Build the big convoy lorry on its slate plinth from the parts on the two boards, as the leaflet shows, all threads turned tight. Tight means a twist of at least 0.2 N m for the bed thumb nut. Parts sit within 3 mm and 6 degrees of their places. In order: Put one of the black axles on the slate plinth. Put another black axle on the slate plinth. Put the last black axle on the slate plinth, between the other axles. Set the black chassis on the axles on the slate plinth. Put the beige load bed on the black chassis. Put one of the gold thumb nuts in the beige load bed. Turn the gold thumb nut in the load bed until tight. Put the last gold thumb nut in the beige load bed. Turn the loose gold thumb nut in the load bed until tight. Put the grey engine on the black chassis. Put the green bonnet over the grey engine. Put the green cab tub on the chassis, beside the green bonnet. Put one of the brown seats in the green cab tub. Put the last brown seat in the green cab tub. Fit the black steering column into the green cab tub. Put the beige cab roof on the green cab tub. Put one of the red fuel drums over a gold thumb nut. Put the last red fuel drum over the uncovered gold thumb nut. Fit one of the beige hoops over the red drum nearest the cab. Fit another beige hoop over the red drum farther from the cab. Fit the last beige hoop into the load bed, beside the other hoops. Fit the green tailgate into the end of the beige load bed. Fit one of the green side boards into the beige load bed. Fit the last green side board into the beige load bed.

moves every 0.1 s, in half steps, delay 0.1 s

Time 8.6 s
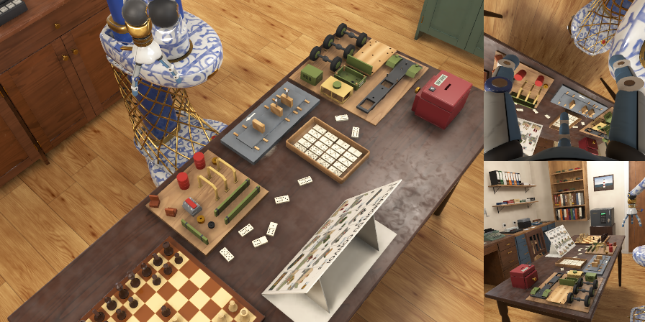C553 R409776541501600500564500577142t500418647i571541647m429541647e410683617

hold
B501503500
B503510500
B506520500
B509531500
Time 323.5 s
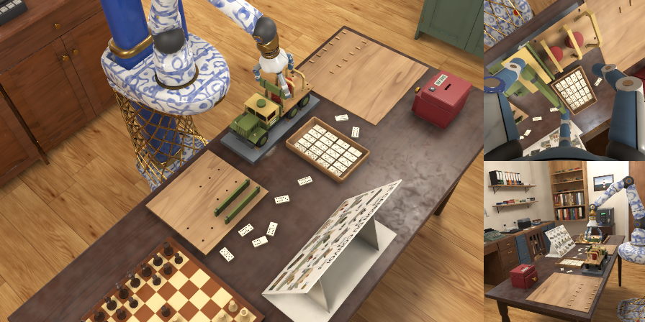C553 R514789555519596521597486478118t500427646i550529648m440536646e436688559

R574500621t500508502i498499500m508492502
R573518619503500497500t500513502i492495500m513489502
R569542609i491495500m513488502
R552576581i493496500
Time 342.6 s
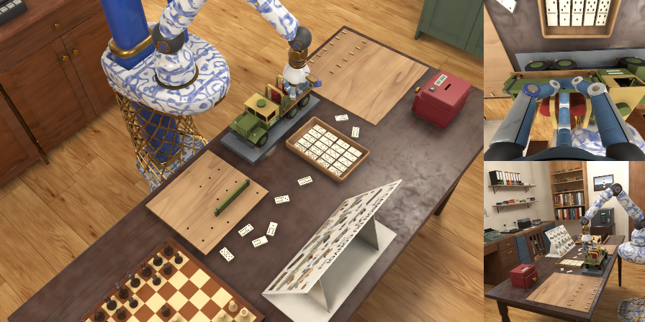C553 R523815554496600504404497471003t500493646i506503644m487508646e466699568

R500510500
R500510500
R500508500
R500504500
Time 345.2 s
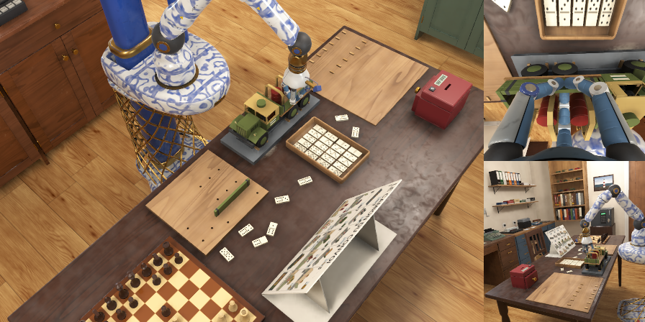C553 R523819554496600504404497471009t500490646i509504644m485509647e468701567

Rt500492500i507504501m495503499
Ri506504502m496502500
Rt500494501i505504502m498501500
Rt500498501m501499501
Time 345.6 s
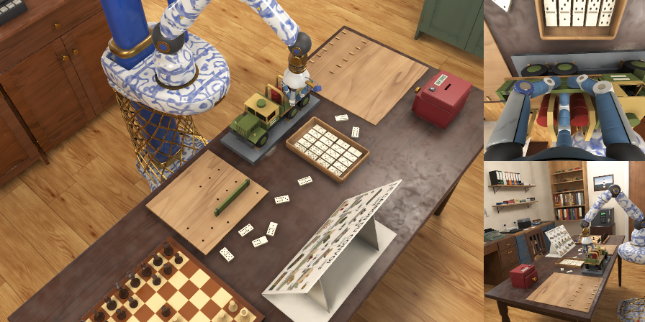C553 R523819554496600504404497472021t500482646i514508646m481511646e469701567

Rm503498500
Ri501500500m502499500
hold
hold
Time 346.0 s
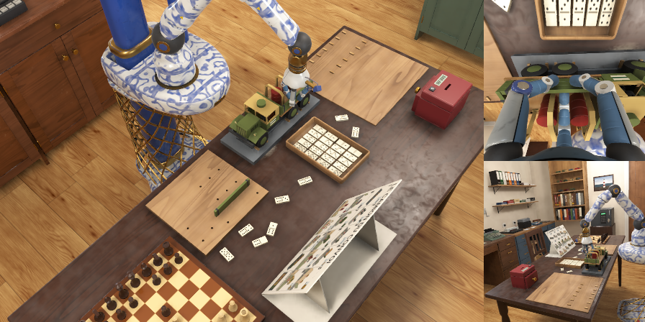C553 R523819554496600504404497472022t500481647i516509646m483510647e468701567

R500474500
R500448500t500497500i503502500m498501500
R496420496500494500500
R489412483500482500500
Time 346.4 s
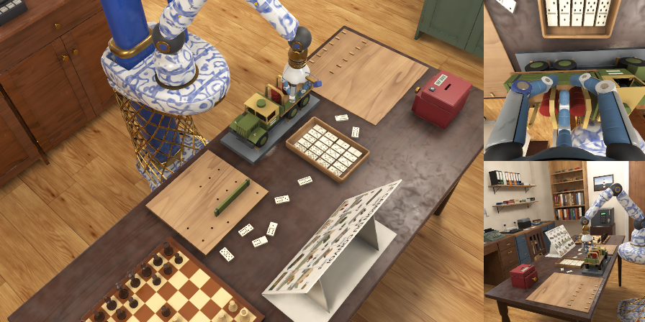C553 R523810553496600504405497470025t500479647i518510646m482510647e463697569

R471438453500454500500
R452476426500426503500
R441496412500410503500
R440498411501408501500
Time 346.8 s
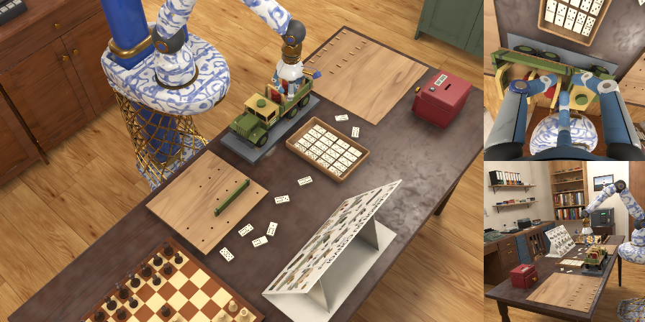C553 R514802540495600501428497430028t500478647i519511646m481511647e455693564

R440498411501408501500
R442500411500408500500
R441502412500408500500
R441502412499408501500
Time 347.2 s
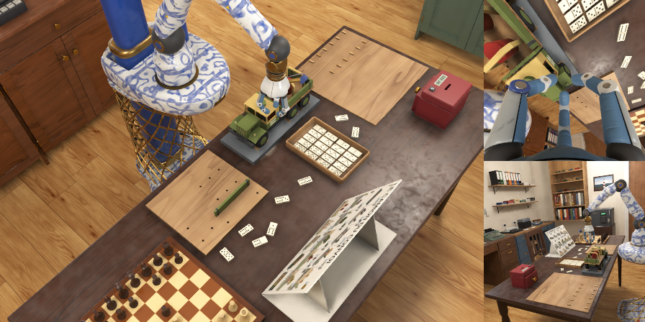C553 R502802521496600498487498401028t500478647i519511646m481511647e448692557

R441508415499408501500
R444516415501406501500
R441526412501406501500
R441536409500408500500
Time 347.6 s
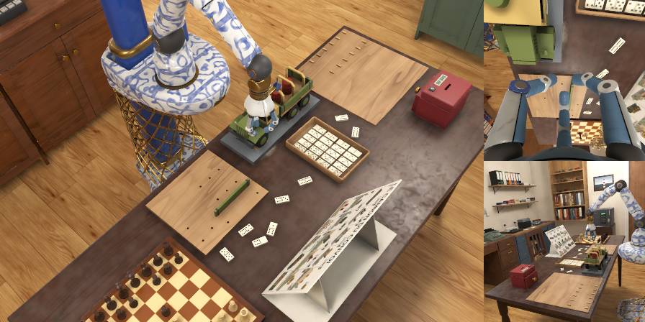C553 R490805502498600496552498415028t500478647i519511646m481511647e443693548

R438548409500408500500
R440558411500408500500e466534421
R440564411500408500500
R441568412500408500500
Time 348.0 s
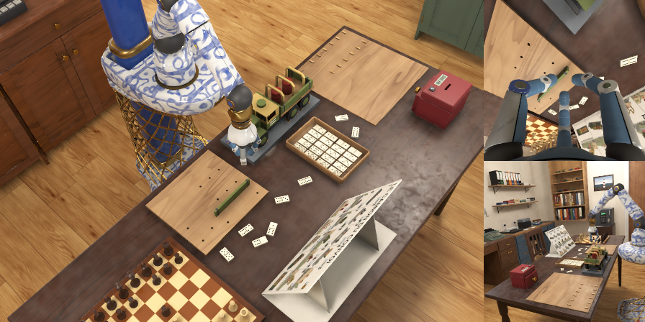C553 R477817483500600496594498465028t500478647i519511646m481511647e437701532

R444566415500410500500
R448562419499416499500
R459550436499434499500
R472534457497456500500
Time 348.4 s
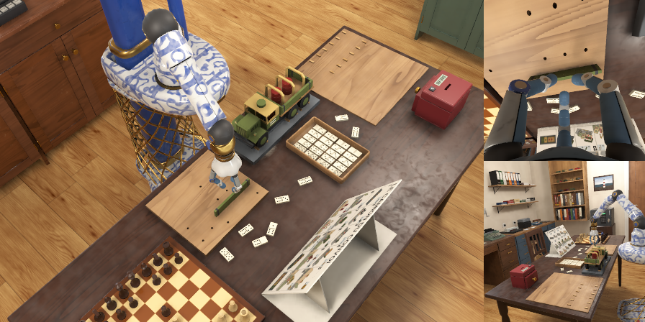C553 R466829467503600498597498523028t500478647i519511646m481511647e427713516

R487516479497478500500
R496504493497492500500
hold
hold
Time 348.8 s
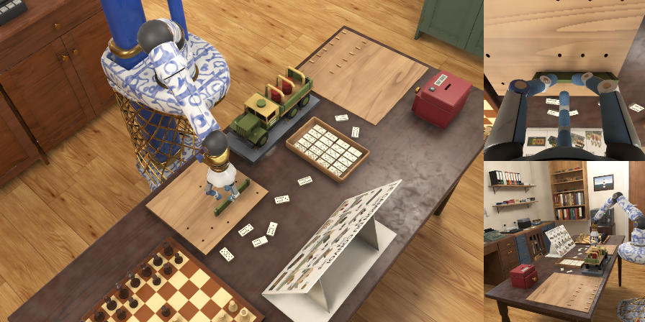C553 R464832464503600497594498533028t500478647i519511646m481511647e426715514

hold
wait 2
R500514500
R500528497501500499500
R500532497
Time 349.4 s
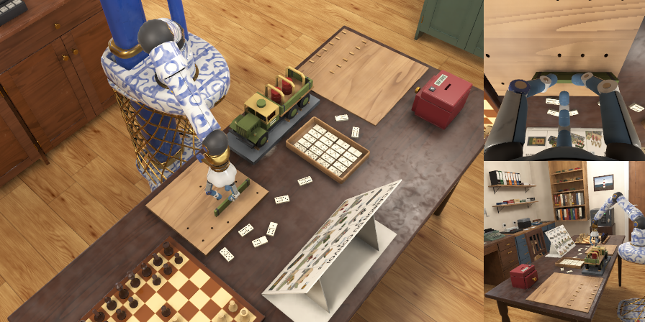C553 R464834464503600497594498533028t500478647i519511646m481511647e426716513

R499526499
R499516501
hold
hold
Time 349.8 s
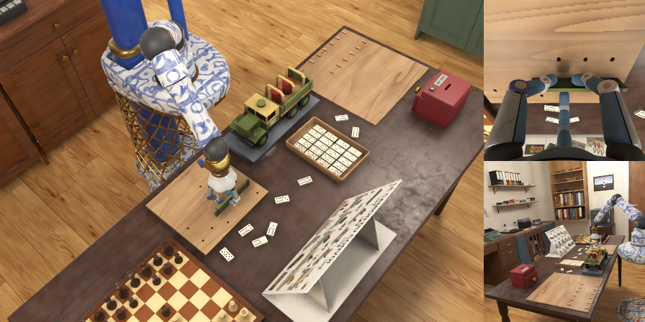C553 R464838464504600497594497533028t500478647i519511646m481511647e427719512

Rt500503500i498499500m503499500
Rt500505500i496498500m505497500
Rt500505500
Rt500505500i496498500m505497500
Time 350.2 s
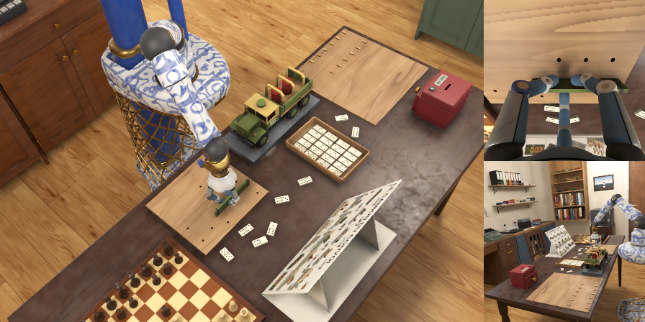C553 R464838464504600497594497533020t500483647i516510646m485509647e426719512

Rt500505500i496498500m505497500
Rt500505500i496498500m505497500
Rt500506499i496498500m501500499
Rt500506499i496497500
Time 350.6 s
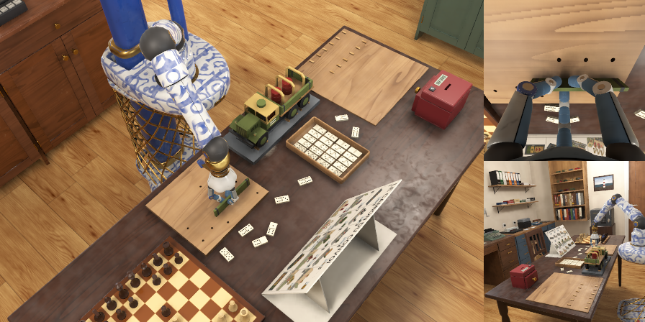C553 R464838464504600497594497533012t500487647i513508647m487508648e426719512

Rt500501500i496497500
Rt500499500i496497500
Ri495497500
Ri495498500m501499500
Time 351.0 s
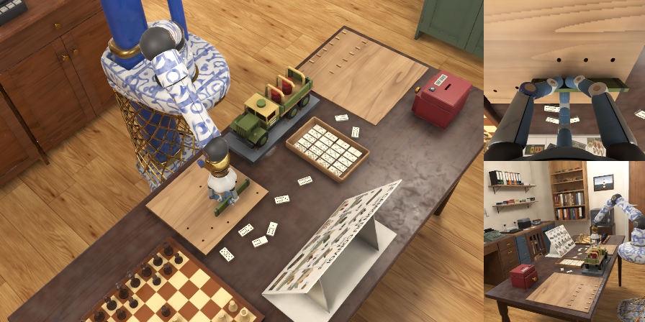C553 R464838464504600497594497533009t500488647i509504647m486508647e427719512

Rt500501499i498500499m502499499
Rt500506497i493497495m508495496
Rt500511495i487494491m514492492
Rt500513494i484492489m518490490
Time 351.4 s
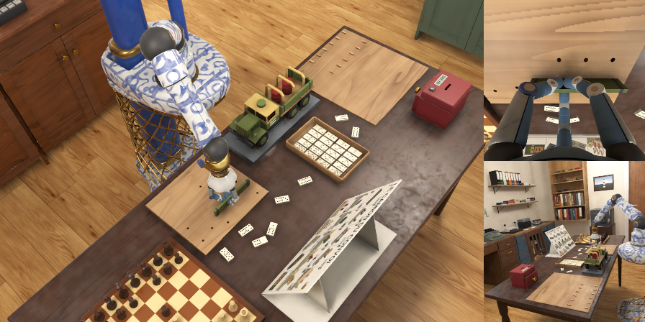C553 R464838464504600497594497533005t500491645i506502646m487508647e427719512

Rt500511494
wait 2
R500482500
R500460500
R500428500
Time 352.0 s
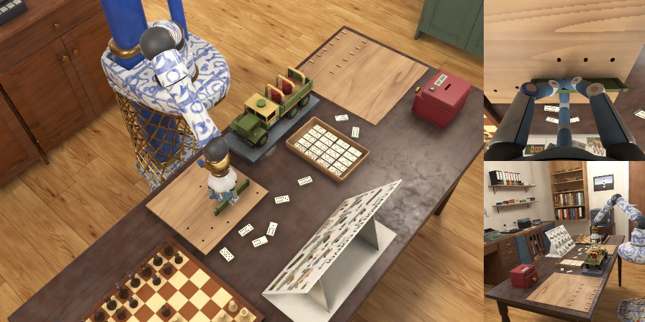C553 R464836464504600497594497533003t500492645i506502645m487508647e426716513

R501404501
R504384513
R508380528m516490490
R521404567
